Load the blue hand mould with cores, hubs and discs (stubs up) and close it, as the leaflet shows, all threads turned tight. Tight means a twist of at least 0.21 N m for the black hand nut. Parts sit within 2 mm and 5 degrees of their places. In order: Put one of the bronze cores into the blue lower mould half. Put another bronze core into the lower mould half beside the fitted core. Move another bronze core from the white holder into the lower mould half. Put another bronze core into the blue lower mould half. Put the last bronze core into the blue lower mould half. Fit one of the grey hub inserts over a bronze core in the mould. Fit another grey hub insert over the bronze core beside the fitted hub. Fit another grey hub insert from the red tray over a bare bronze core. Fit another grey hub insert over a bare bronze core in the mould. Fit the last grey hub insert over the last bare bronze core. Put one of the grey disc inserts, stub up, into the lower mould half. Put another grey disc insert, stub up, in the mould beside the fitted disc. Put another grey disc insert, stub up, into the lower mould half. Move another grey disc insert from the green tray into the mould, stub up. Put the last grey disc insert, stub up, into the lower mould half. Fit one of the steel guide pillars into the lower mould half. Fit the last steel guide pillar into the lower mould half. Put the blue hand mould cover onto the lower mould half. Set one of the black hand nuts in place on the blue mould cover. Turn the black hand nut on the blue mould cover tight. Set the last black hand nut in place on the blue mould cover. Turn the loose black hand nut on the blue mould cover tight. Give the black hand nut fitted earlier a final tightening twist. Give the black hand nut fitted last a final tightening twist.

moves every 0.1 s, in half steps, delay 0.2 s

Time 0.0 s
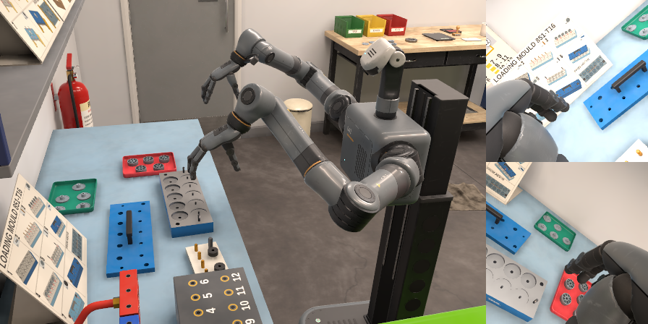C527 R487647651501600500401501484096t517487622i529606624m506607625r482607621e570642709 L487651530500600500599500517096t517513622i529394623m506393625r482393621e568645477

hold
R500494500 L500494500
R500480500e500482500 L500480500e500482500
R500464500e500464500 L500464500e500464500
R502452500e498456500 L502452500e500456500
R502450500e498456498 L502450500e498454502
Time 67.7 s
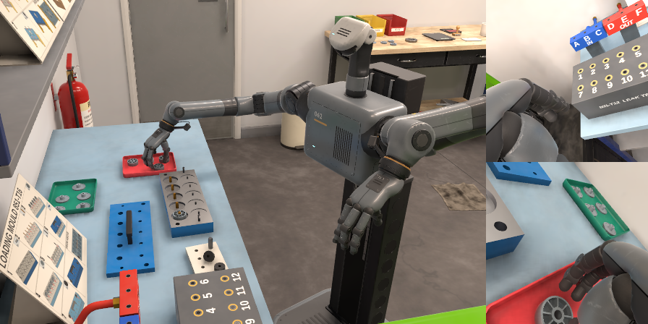C527 R422724676500600500423501436044t517516623i526577625m506577625r487540566e526668699 L569649459500600500579500562096t517513622i529394623m506393625r482393621e668599516

R500508500t500499500i500498500m500494500
Rt500501500i500499500m500499500
Rt501506499i500499500m500499499r500500499
R500500500t501511499i500497500m500498499r500500497
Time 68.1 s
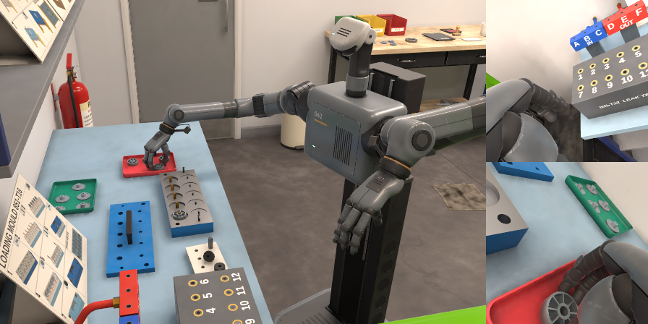C527 R422727676500600500423500436039t517517624i526573625m506571625r487540566e526670699 L569649459500600500579500562096t517513622i529394623m506393625r482393621e668599516

R500492500t501511498i500496499m500496498
R501480498t501511499i500494499m500494499r500500497
R503466493i499493499r500500497
R505458483
R510454456r500500497e506480511
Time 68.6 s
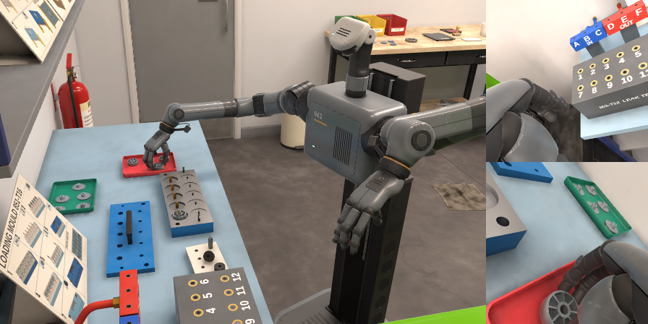C527 R422725676500600500423500436037t517520623i526574625m506571624r487540563e526669699 L569648459500600500579500562096t517513622i529394623m506393625r482393621e668599516

R516454428e506478511
R522458414t500511498r500501497
R522460407
R525466406497502501500
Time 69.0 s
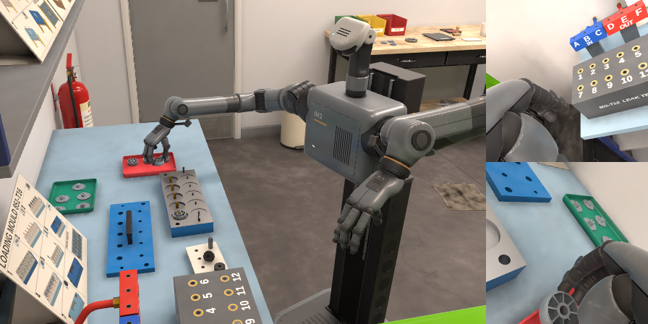C527 R424715667500600501423500436036t517519624i526573625m506571625r487540560e527665701 L569648459500600500579500562096t517513622i529394623m506393625r482393621e668599516

R528472405t501511498r500501499
R530482404
R533488403500500500500
R535494404r500501499
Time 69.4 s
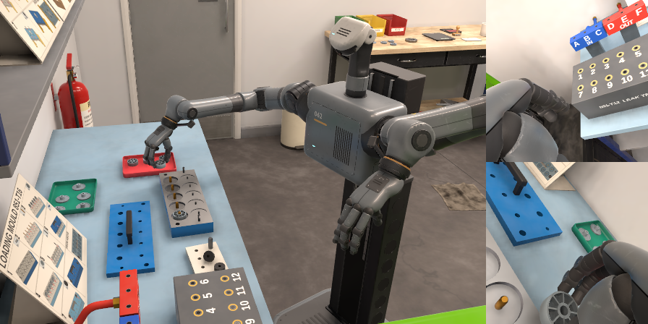C527 R429708646499600500423500437036t516519624i526573625m506571625r487541558e527664702 L569649459500600500579500562096t517513622i529394623m506393625r482393621e668599516

R537498405
R538500406499500502500
R542502407
R545502406
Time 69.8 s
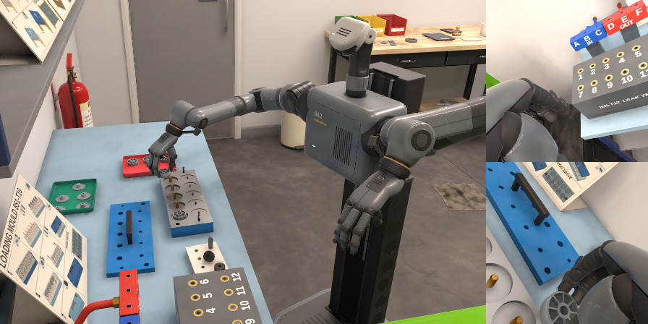C527 R437706624499600500423500437036t516519623i526573625m506571625r486542557e522664699 L569649459500600500579500562096t517513622i529394623m506393625r482393621e668599516

R544500408
R541506420500502500500
R535516434
R522522459
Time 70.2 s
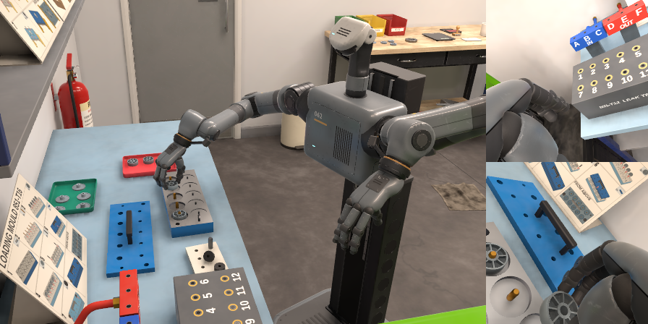C527 R446706603499600500423499437036t516519623i526573625m506571625r486542556e516668693 L569648459500600500579500562096t517513622i529394623m506393625r482393621e668599516

R509524484
R501516498
hold
R500500500
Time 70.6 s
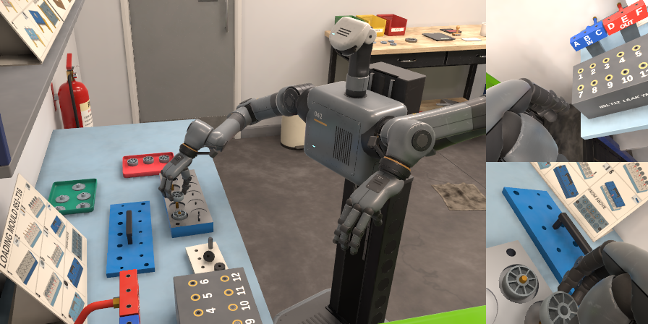C527 R452710594499600501422499437036t516519623i526573625m506571625r486542556e513673688 L569649459500600500579500562096t517513622i529394623m506393625r482393621e668599516

hold
R500500500499500502500
R499502502
R499506502501500503500
R499508502
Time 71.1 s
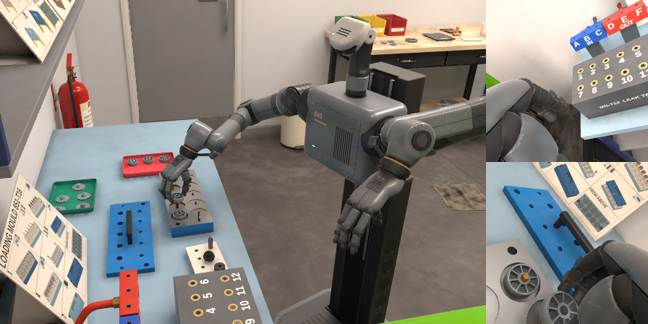C527 R451711594498600500422499437036t516519623i526573625m506571625r486542556e513673688 L569649459500600500579500562096t517513622i529394623m506393625r482393621e668599516

R499508502501500503500
R499508502
R500510500
R500510500
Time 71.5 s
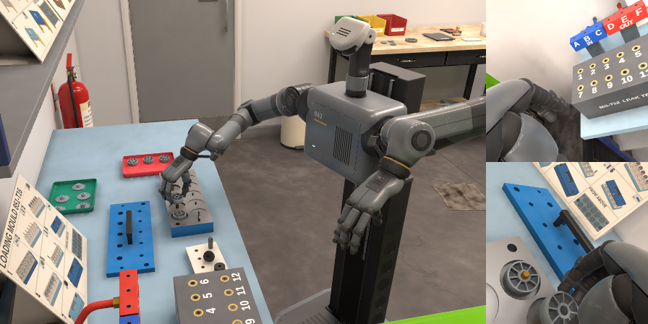C527 R451713594496600501422498437036t516519623i526573625m506571625r486542556e514674689 L569649459500600500579500562096t517513622i529394623m506393625r482393621e668599516

R500510500
R500510500
R500510500t502511498
R500510500
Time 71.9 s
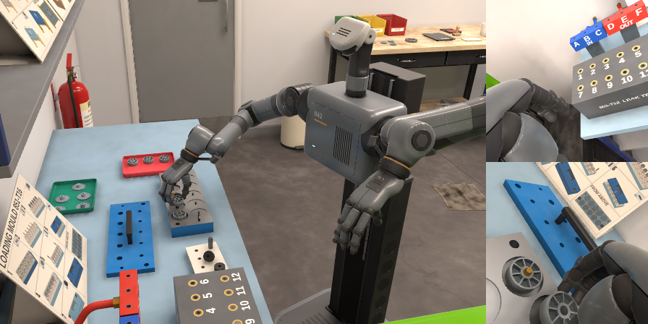C527 R451715594496600501422497437036t516519623i526573625m506571625r486542556e515675688 L569649459500600500579500562096t517513622i529394623m506393625r482393621e668599516

R500510500
R500510500
R500508500
R500504500
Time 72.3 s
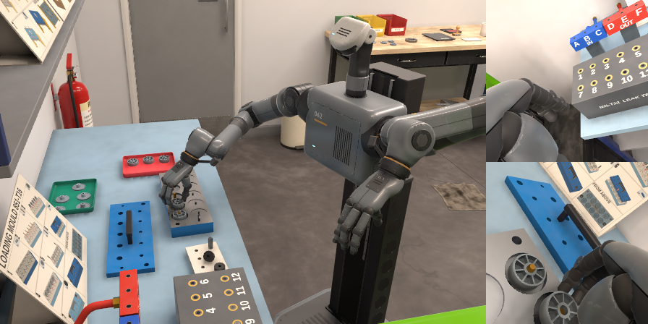C527 R451717594496600501422498437036t517519623i526573625m506571625r486542556e515675688 L569649459500600500579500562096t517513622i529394623m506393625r482393621e668599516

hold
hold
hold
hold
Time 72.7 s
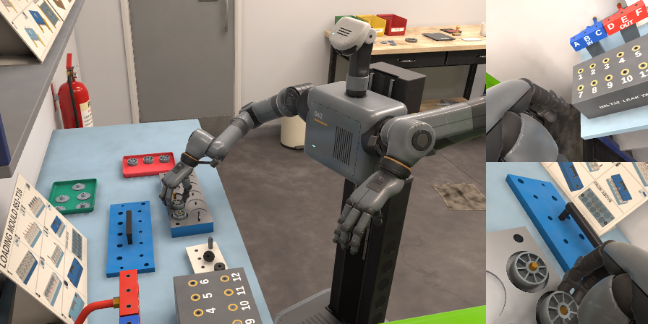C527 R451718594496600501422497437036t517519623i526573625m506571625r486542556e515676688 L569648459500600500579500562096t517513622i529394623m506393625r482393621e668599516

Rt501508499i500496499m500496499
Rt500503500i500498500m500499500
R499500502t500499500i500501500m500501500
R499498502t500499500i500501500m500501500
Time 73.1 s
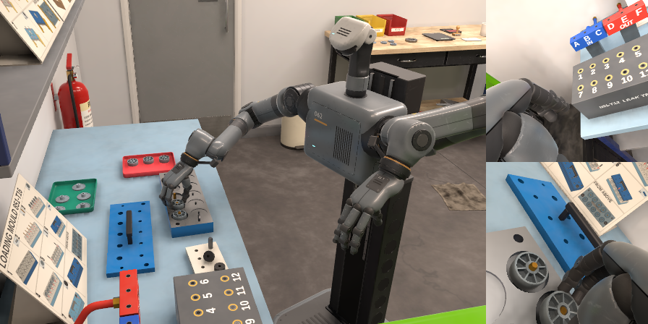C527 R451718594496600501422498437037t517519623i526573625m506571625r486542556e515676688 L569649459500600500579500562096t517513622i529394623m506393625r482393621e668599516

R500492500t500498500i500502500m500502500
R500482500t500498500i500502500m500502500
R500474500t500494500i501506500m500507500r500499502
R500470500t500493500i501508500m500510500r500499505
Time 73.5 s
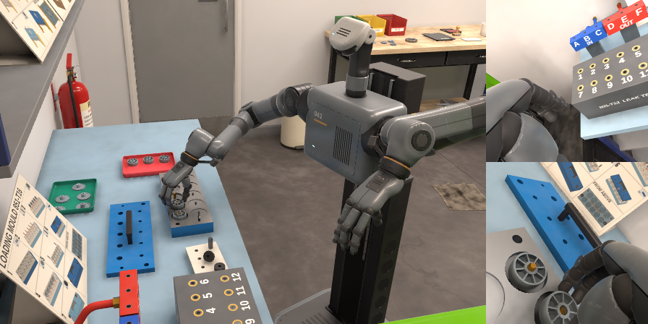C527 R451717594496600501422498437041t517517623i526575625m506573625r486542556e515676688 L569649459500600500579500562096t517513622i529394623m506393625r482393621e668599516

R493464510500502500500t500495500m500508499r500499505
R485460524500508500500r500499506
R471474548501518498500r500499505
R457490571499528497500r500499504e515482522
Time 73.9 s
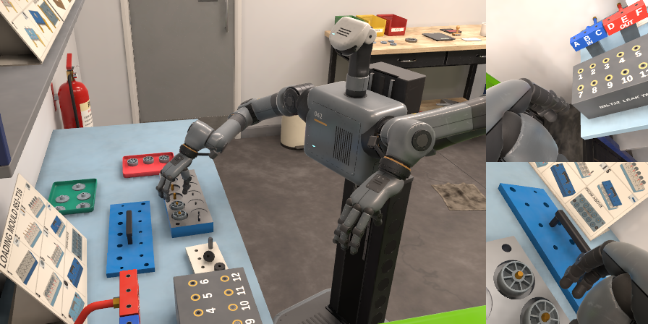C527 R450710596496600501421497439055t517511623i527583625m506582625r487541561e514673689 L569649459500600500579500562096t517513622i529394623m506393625r482393621e668599516

R449498583498532499500r500500503
R446500586500532500500
R446500586500534500500r500500501
R446500586500534500500
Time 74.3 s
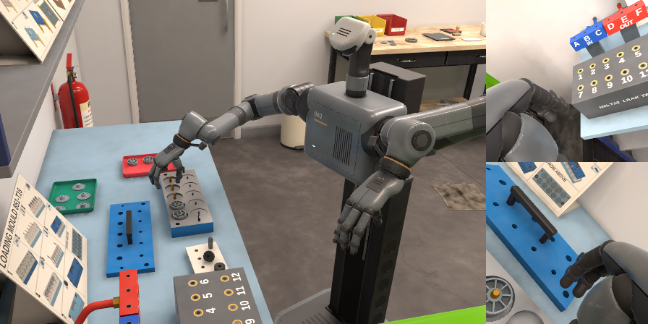C527 R440707611497600501410498456056t517510623i527583625m506583624r487540566e517669693 L569649459500600500579500562096t517513622i529394623m506393625r482393621e668599516

R446500586500532500500
R446500586500532500500
R446498586500534500500
R446498586500532500500e494492499
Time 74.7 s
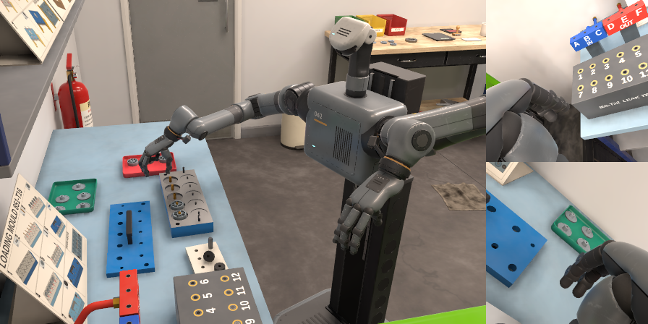C527 R428707631498600501402499480056t517510623i527583625m506583624r487540567e520669695 L569649459500600500579500562096t517513622i529394623m506393625r482393621e668599516

R446498586500532500500
R448500586500532500500
R448504586500534500500
R446508586500534500500
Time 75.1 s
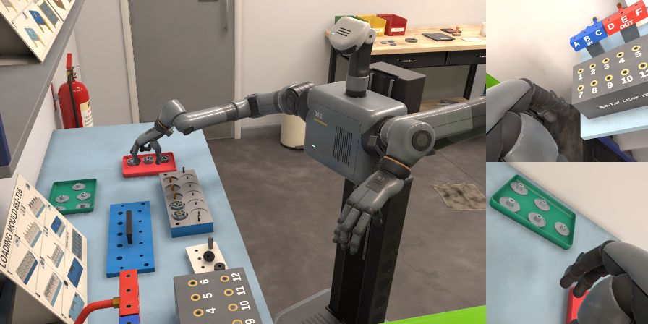C527 R416707650499600501400499505056t517510623i527583625m506583624r487540567e519668695 L569648459500600500579500562096t517513622i529394623m506393625r482393621e668599516

R447514584500532500500
R447522582500532500500
R449528583500532500500
R451532579501530503500
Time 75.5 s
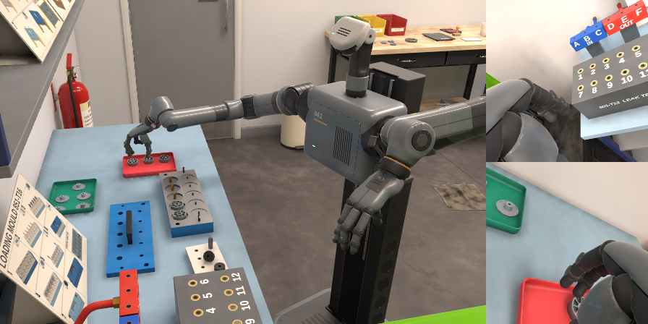C527 R405710669501600500405500530056t517510623i527583625m506583624r487540567e514669692 L569649459500600500579500562096t517513622i529394623m506393625r482393621e668599516

R460536563501524503500
R471536546500518500500
R484532526500510500500
R494526508e496502494
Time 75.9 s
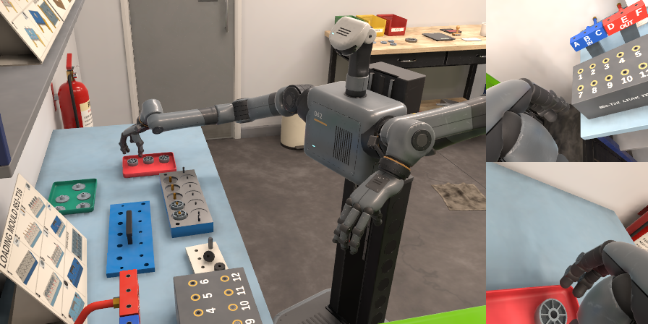C527 R395717684501600500413501549056t517510623i527583625m506583624r487540567e507670685 L569648459500600500579500562096t517513622i529394623m506393625r482393621e668599516

R499514502
hold
hold
R499500497
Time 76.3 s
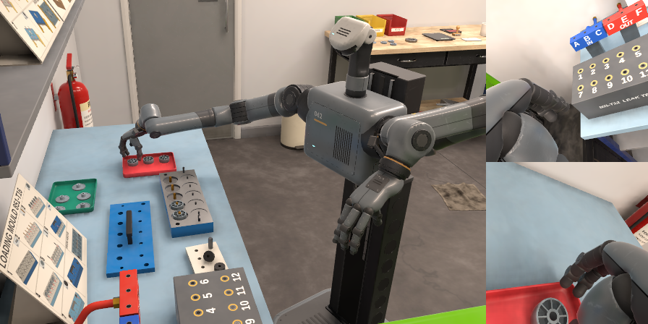C527 R394722687501600500414501552056t517510623i527583625m506583624r487540567e505670682 L569648459500600500579500562096t517513622i529394623m506393625r482393621e668599516

R498500499502500501500
R496498500503500503500
R492496503504500506500
R483496508506500511500
R477494512509500515500
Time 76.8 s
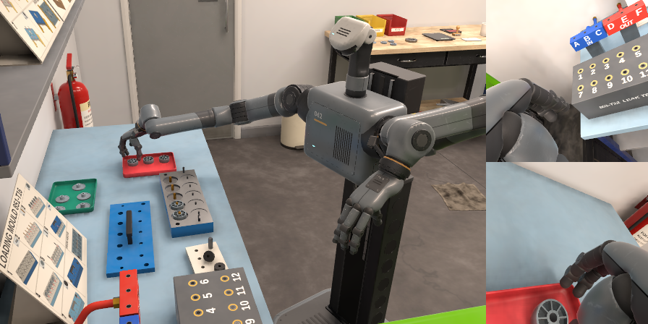C527 R393722687500600501414499552056t517510623i527583625m506583624r487540567e505670682 L569649459500600500579500562096t517513622i529394623m506393625r482393621e668599516

R476494511508500517500
R478496510508500517500
R485502509507500509500
R491508505503500503500
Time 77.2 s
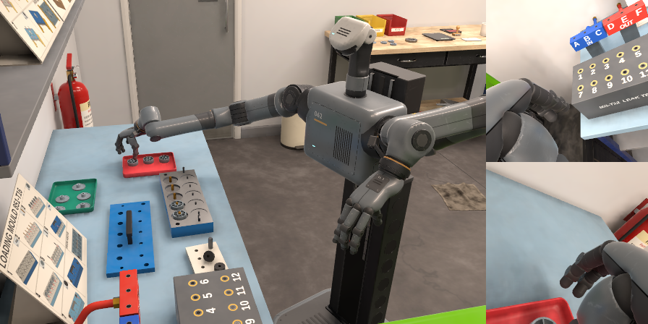C527 R388721689490599506415488551056t517510623i527583625m506583624r487540567e504671681 L569649459500600500579500562096t517513622i529394623m506393625r482393621e668599516

hold
R498502499
hold
hold
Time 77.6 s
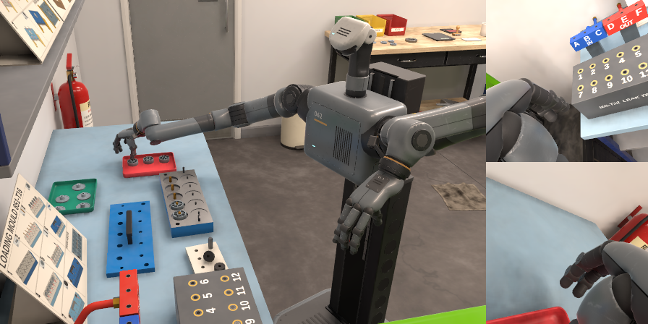C527 R386722690485598509416483551056t517510623i527583625m506583624r487540567e504672680 L569649459500600500579500562096t517513622i529394623m506393625r482393621e668599516

hold
R499504502
R499508502
R500508500
R500508500
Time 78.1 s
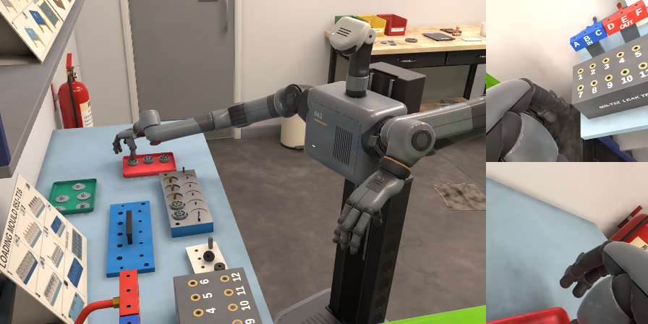C527 R385722690485598509416482551056t517510623i527583625m506583624r487540567e504672679 L569649459500600500579500562096t517513622i529394623m506393625r482393621e668599516

R502508501
R500500500 B500500500
R500498500
hold
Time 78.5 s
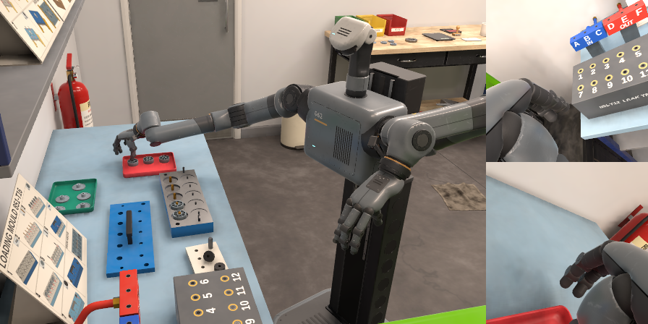C527 R386723690485598509416482551056t517511623i527583625m506583624r487540567e503673679 L569649459500600500579500562096t517513622i529394623m506393625r482393621e668599516

hold
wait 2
R502500501
R502502501
R504502502
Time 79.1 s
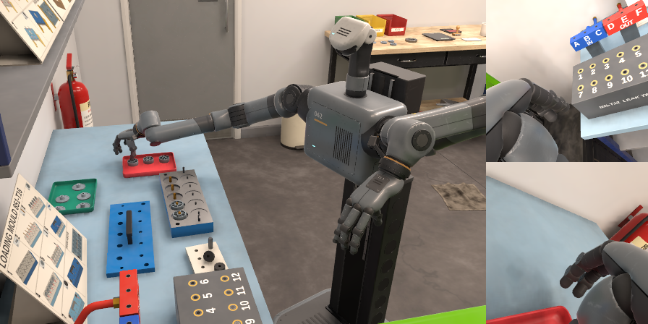C527 R386723690485598509416482551056t517511623i527583625m506583624r487540567e504672679 L569649459500600500579500562096t517513622i529394623m506393625r482393621e668599516

R506504501
R507502499
R510502498
R513504495
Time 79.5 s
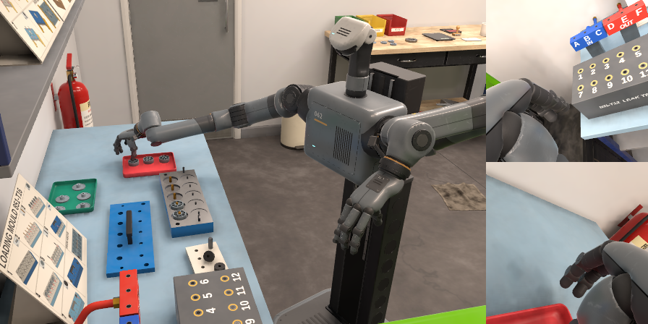C527 R386723691485598509416482551056t517511623i527583625m506583624r487540567e504673680 L569649459500600500579500562096t517513622i529394623m506393625r482393621e668599516

R516504494
R518502495t500498500
R514502497
R510502498t500497500
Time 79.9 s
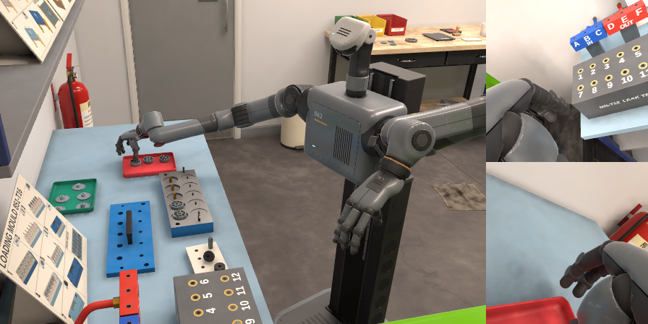C527 R389723690485598509416482551055t517512623i527583625m506583624r487540567e507673682 L569649459500600500579500562096t517513622i529394623m506393625r482393621e668599516

hold
hold
hold
hold
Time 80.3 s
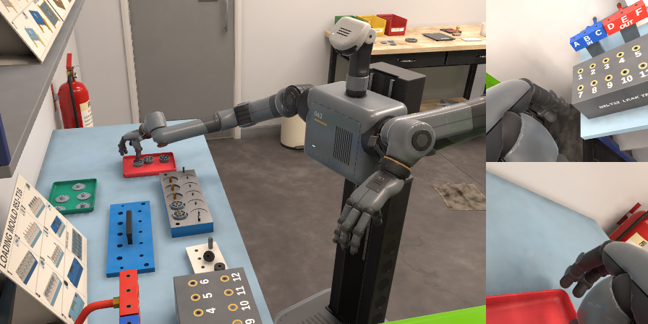C527 R391723689485598509416483551055t517511623i527583625m506583624r487540567e509674684 L569649459500600500579500562096t517513622i529394623m506393625r482393621e668599516

R500502500t500498501
R500500500
R501494498
R504490495498500499500
R512490492496498494500
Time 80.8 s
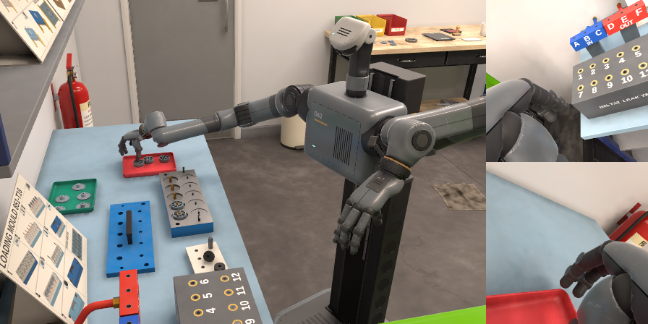C527 R392723689485598509416483551057t517510624i527583625m506583624r487540567e509674684 L569649459500600500579500562096t517513622i529394623m506393625r482393621e668599516

R518494488492498488500t500501499
R522500485490500483500t500502499
R522500483490500483500
R516500487492500488500
